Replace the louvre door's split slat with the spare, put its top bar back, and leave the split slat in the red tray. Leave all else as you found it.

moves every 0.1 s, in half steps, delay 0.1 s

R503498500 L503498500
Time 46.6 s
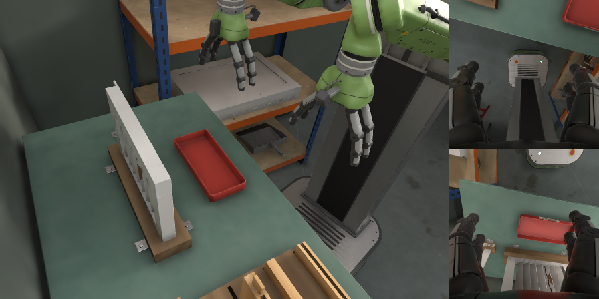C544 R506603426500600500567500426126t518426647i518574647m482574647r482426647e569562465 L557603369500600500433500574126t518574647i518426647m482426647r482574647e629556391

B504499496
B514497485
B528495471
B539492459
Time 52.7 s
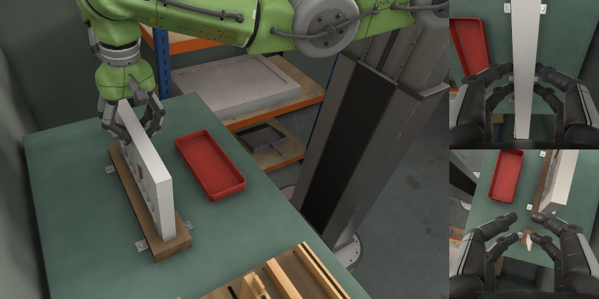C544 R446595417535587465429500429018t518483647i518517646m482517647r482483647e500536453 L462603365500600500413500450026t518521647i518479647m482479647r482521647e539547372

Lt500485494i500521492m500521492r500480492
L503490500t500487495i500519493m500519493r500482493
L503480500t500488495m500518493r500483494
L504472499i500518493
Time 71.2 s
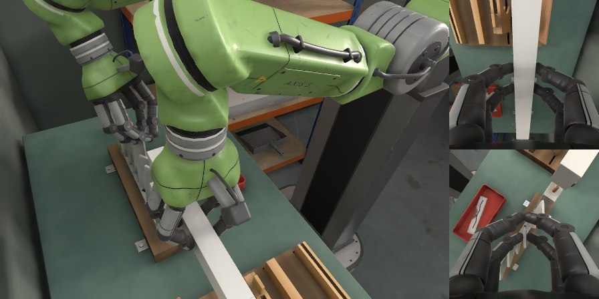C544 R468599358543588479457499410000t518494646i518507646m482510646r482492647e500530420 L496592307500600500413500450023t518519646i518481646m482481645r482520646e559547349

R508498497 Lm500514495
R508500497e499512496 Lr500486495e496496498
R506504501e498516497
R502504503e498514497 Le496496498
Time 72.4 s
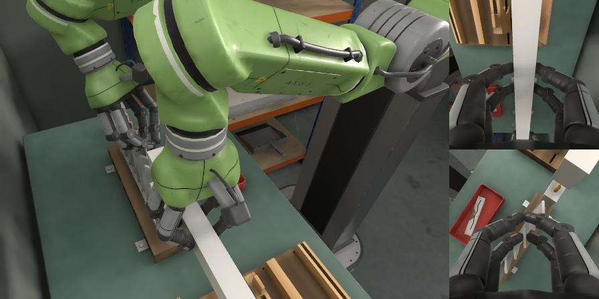C544 R469603357543588479457499410000t518494646i518507646m482510646r482492647e501535420 L496592307500600500413500450023t518519646i518481646m482481645r482520646e559546349

R501500502499510498500
R503502500499522498500
R503504500500530497500
R503504500499534496500
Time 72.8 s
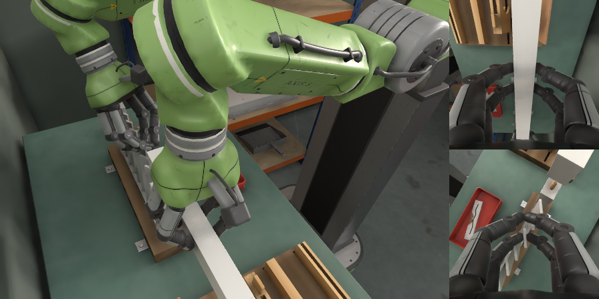C544 R468603357542587475450499413000t518494646i518507646m482510646r482492647e502536421 L496592307500600500413500450023t518519646i518481646m482481645r482520646e559546349

R501504502498532497500i500497499m500496499r500504498
R501504502498530497500t500501499i500498499
R501506502499520498500m500496499r500503499
R501510502499508498500
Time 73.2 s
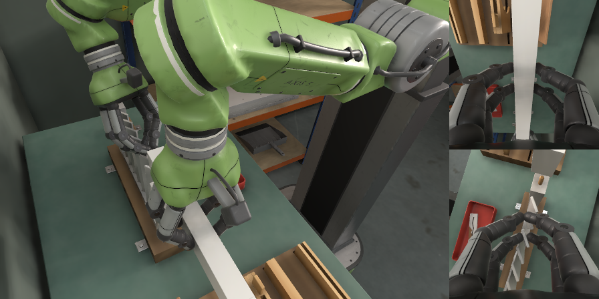C544 R468604356537586464430500429000t518494646i518507646m482511647r482492646e505539426 L496592307500600500413500450023t518519646i518481646m482481645r482520646e559546349

R501508502t500502500m500496498
hold
Rt500499500i500500499m500498499r500501499
Rt500496500i500503500m500501500r500498500
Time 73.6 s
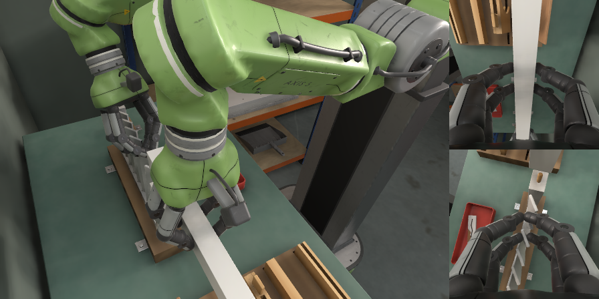C544 R468606356537586463429500430000t518494647i518507646m482511647r482492647e506540426 L495592307500600500413500450023t518519646i518481646m482481645r482520646e559546349

Rt500493500i500506500m500502500r500495500
Rm500502500r500495500
Rm500502500
hold
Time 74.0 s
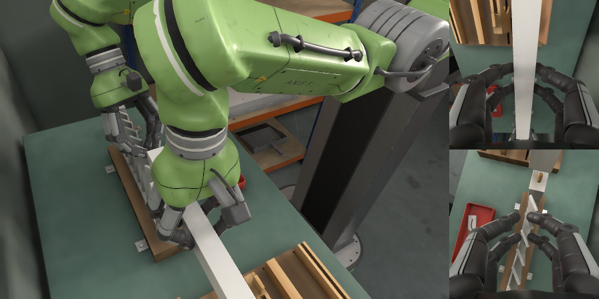C544 R468606356536586463429500430009t518487647i518512646m482513647r482487647e506540427 L496592307500600500413500450023t518519646i518481646m482481645r482520646e559546349

hold
hold
hold
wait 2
R503492500t500498500i500502501m500502500r500498500
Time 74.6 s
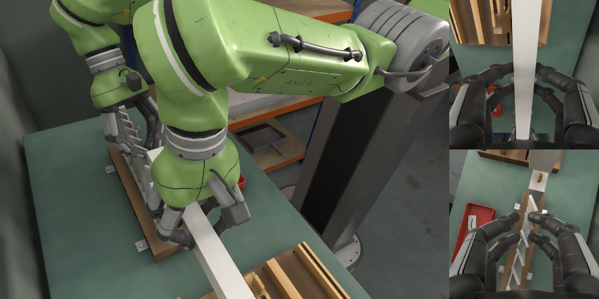C544 R468606356536586463429500430011t518487647i518513646m482514647r482486647e506540426 L496592307500600500413500450023t518519646i518481646m482481645r482520646e559546349

R503482500
R502462503t500498500i500502500
R502448503
R502462503
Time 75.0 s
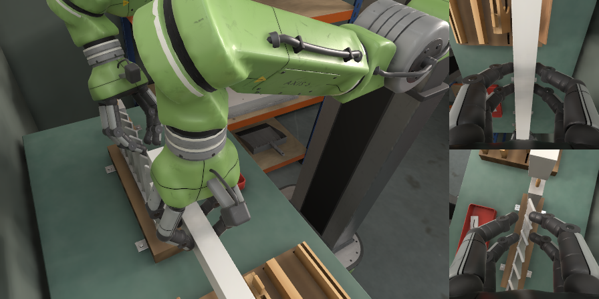C544 R468600356536586463429500430014t518485647i518515647m482515647r482484647e506539427 L495592307500600500413500450023t518519646i518481646m482481645r482520646e559546349

hold
hold
R501498502
hold
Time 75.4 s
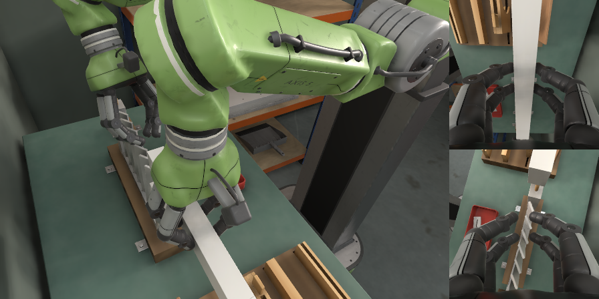C544 R468597356536586463429500430015t518484647i518515646m482516647r482484647e506537427 L496592307500600500413500450023t518519646i518481646m482481645r482520646e559546349

hold
hold
R501498502
hold
hold
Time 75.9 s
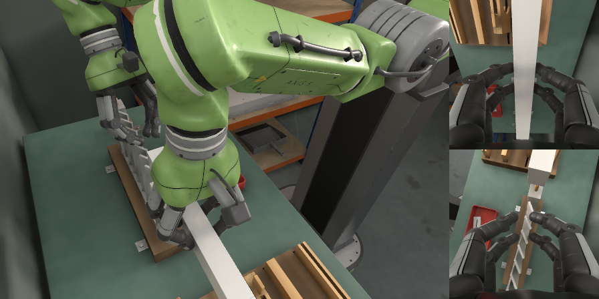C544 R468597356536586463429500430015t518484647i518515646m482516647r482484647e506537427 L496592307500600500413500450023t518519646i518481646m482481645r482520646e559546349

hold
R493498528t500494500i500506500m500506500r500495500 L486498528
R483496558t500489500i500511500m500511500r500489500 L471498557
R476496581t500489500i500512500m500512500r500488500e496510538 L459498581e480492530
R471494595501500502500 L453498593
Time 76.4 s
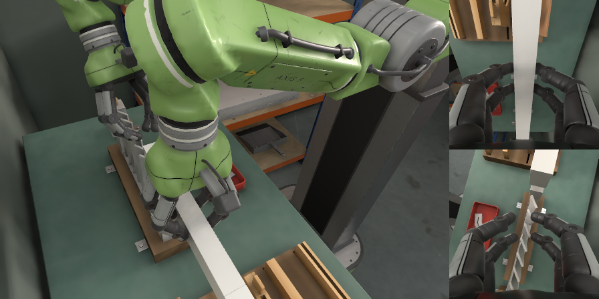C544 R466597361536586463429500430024t518479647i518520646m482520647r482480647e506537430 L492592312500600500413500450023t518519646i518481646m482481645r482520646e557546351

R468496600t500497500r500496500 L448498597
R468496597 L448500594
R468496594 L449500591
R468496594 L450500590
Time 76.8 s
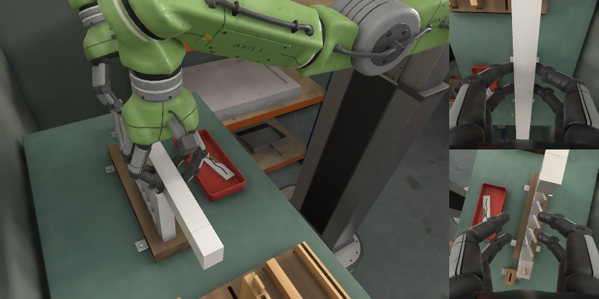C544 R459596381535586463429499430039t518472647i518528646m482528647r482472647e506538439 L481593332501600499413500450023t518519646i518481646m482481645r482520646e552545359

R468494594503500500500 L449498591
R470496596 L450498593
R471496595 L452498592
R472494589 L455502587
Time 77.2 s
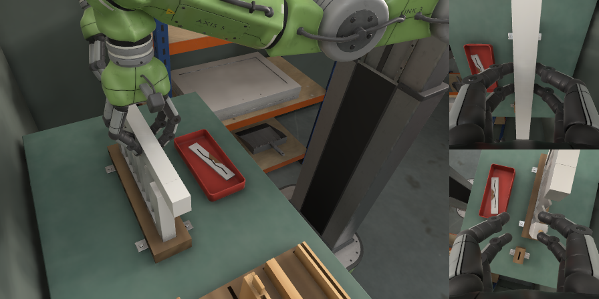C544 R451596401535586464429500430040t518472647i518528646m482528647r482472647e503536447 L470593351501600500413501450023t518519646i518481646m482481645r482520646e544544366

R478494567 L468512564503500500500
R487496542 L484520535
R499498518 L496516511
hold
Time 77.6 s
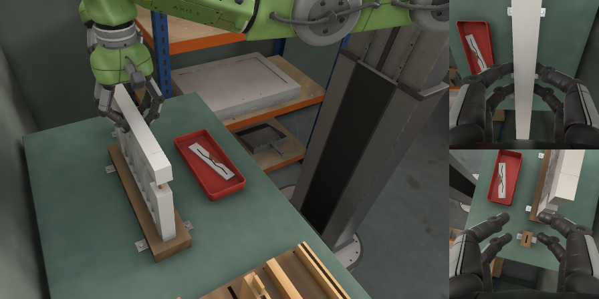C544 R446595416536586464429500430040t518472647i518528646m482528647r482472647e500535453 L462596366502600500413502450023t518519646i518481646m482481645r482520646e538542372

R506498498 Li500514495m500513496r500485494
L506496498
L504496499498500501500
L503500498
